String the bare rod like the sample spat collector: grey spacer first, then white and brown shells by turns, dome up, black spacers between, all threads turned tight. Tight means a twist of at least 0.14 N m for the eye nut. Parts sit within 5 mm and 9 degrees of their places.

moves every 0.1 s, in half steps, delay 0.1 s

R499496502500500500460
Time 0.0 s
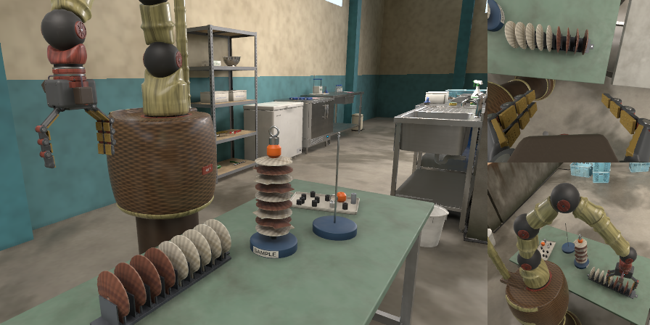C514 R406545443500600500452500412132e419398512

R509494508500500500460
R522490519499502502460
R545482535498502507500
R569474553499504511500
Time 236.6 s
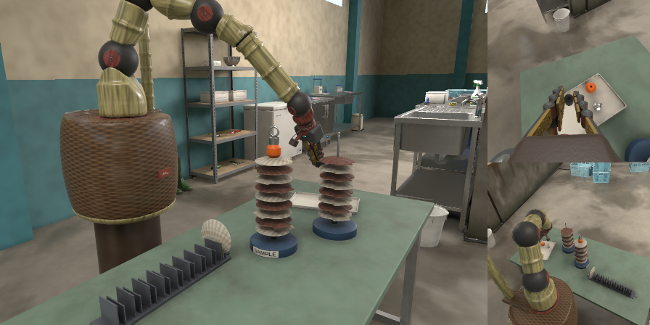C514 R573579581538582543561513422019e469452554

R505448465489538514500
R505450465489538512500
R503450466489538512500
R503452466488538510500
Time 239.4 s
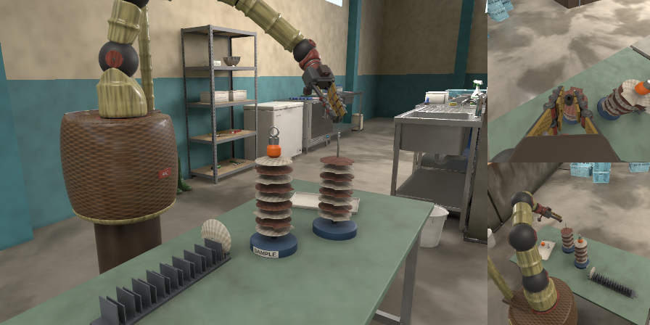C514 R571529523525571434407499463019e465423563

R496504457499502498500
R496502480
R498500492
hold
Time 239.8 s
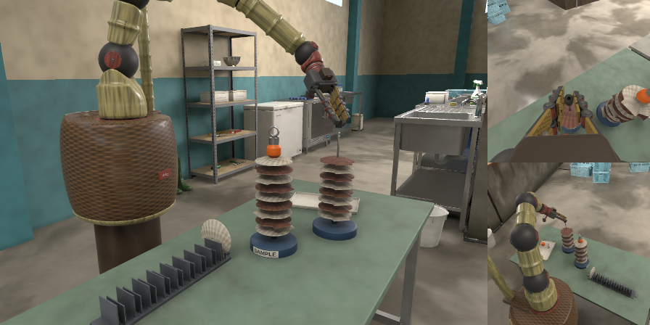C514 R571531514525571434407499464019e465425559

hold
hold
R495506497
R495514497
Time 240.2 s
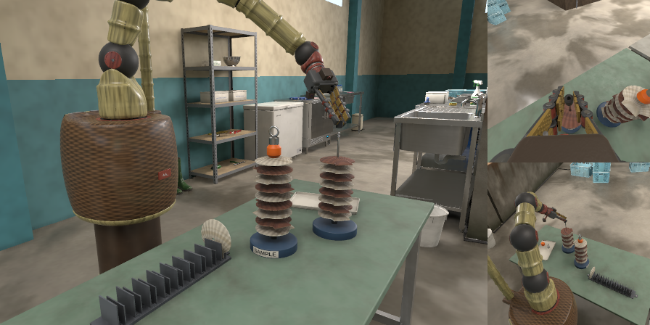C514 R571532514525571434407500464019e465425558

R496520499
R498516501
R498510499
hold
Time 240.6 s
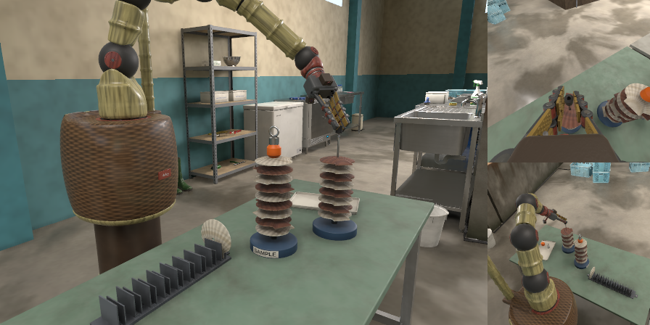C514 R571536514525571434407499464019e467427558

hold
hold
hold
R496506501
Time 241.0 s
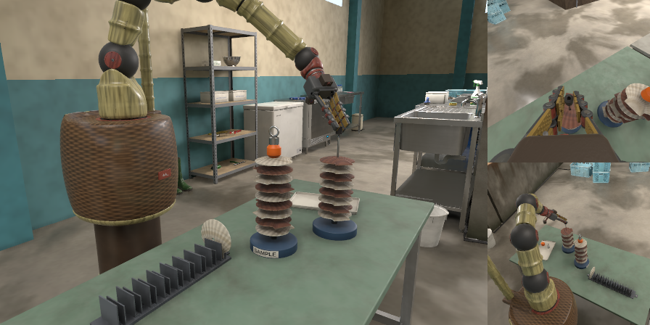C514 R571536514525571434407499464019e467427558

R496520501
R496544499
R496560499
R496566499
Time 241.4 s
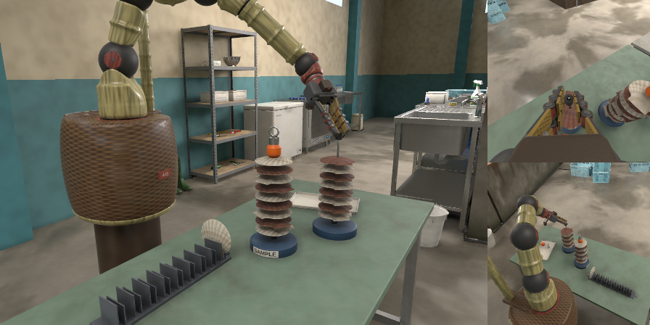C514 R571542514525571434407499464019e468430558

R498552499
R496534499
R494522500500500500511
hold
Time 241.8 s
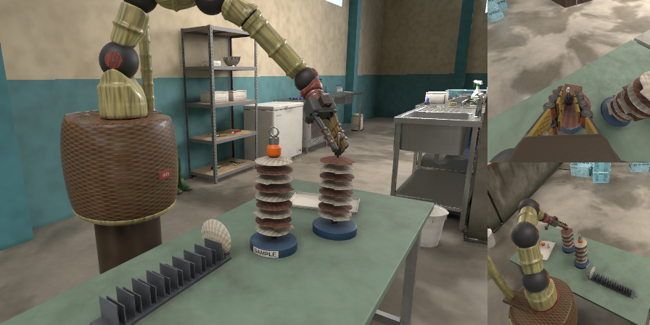C514 R571553514525571434407499464019e472437558

R498500501
hold
hold
hold
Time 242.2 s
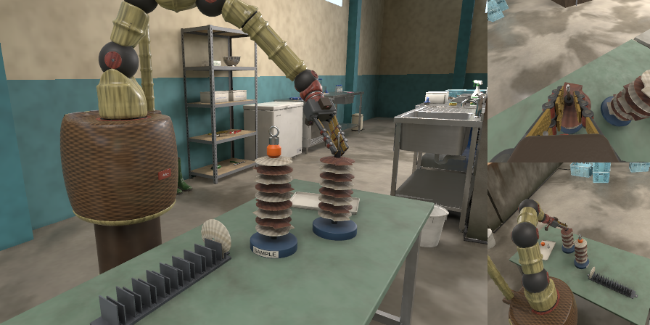C514 R571554514525570434407499464024e472438559

hold
R496496499
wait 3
R491488513
R484478530
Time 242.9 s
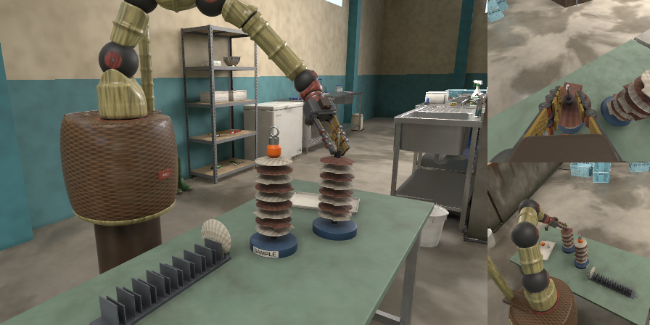C514 R571554514525571434407499464030e472438559

R471460558502500499500
R453452576504502501540
R428452573514510504540
R402466556522516510540
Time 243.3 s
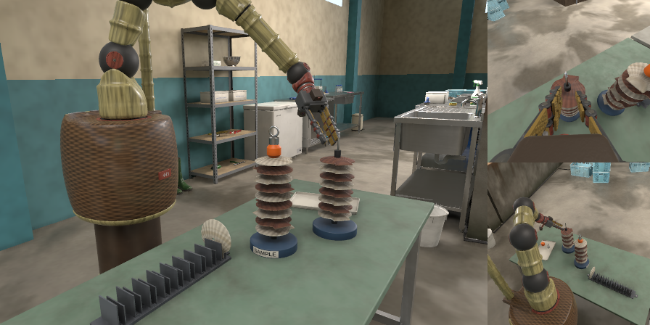C514 R564547527525572435406500465030e467431563

R388476539529520512540
R383484526534522515540
R382488518537522512540
R383492513538522510540
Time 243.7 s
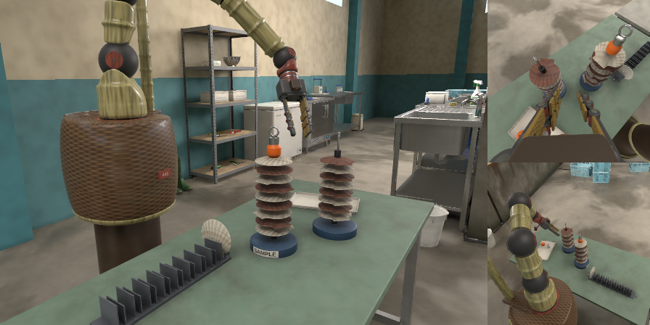C514 R539542535509587451402498478046e452415562

R381498507538522508540
R384502501538522508540
R389508491538520503540
R395514483540520501540
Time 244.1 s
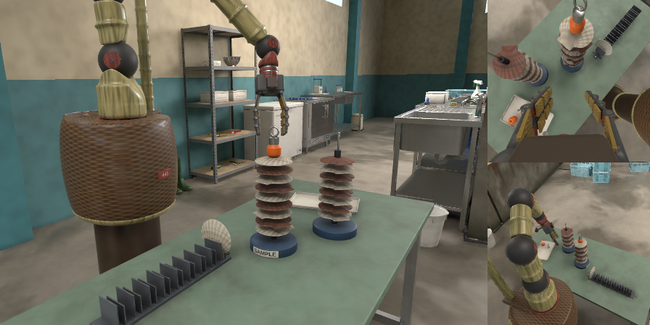C514 R519543535501596471401498490077e442408557

R398522471539520497539
R404526463538520495500
R409532453538520493500
R418536447537520491500
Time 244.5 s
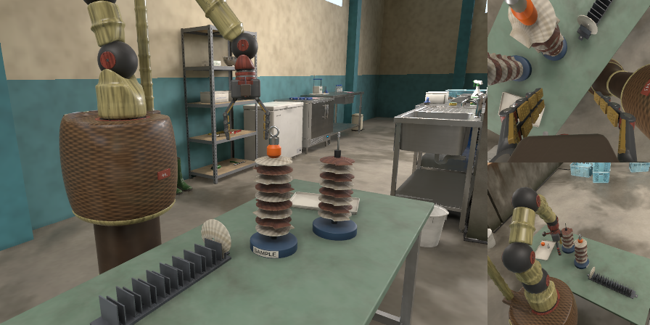C514 R500548529502600498400502503112e430402549

R426542438534520488500
R434546432532520487500
R441550427530520483500
R450554423530520481500
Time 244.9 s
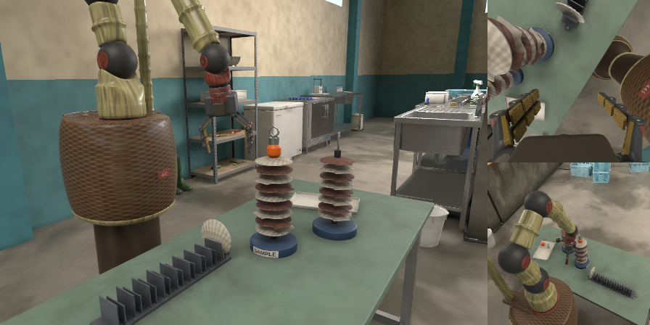C514 R486557516512597522402508518121e425405538

R459556416527522480500
R464558411525522480500
R469562407521524479500
R475564405520526477500
